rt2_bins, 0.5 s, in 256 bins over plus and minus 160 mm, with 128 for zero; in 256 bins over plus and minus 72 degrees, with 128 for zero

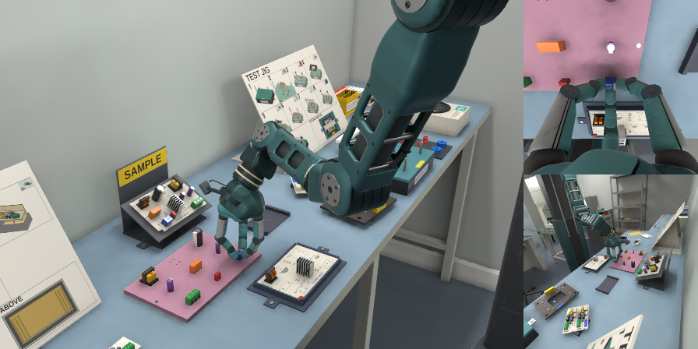R 487 -55 40, 2 0 -100, -30 -95 0, 13, tips 0 -18 155, 15 9 154, -8 5 154. Base. Camera -229 600 692, 63 -63 -44, -71 -71 0

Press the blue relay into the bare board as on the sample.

0 117 126 157 113 100 161 255 128 128 128 129 128 130 124 130 128 128 128 128
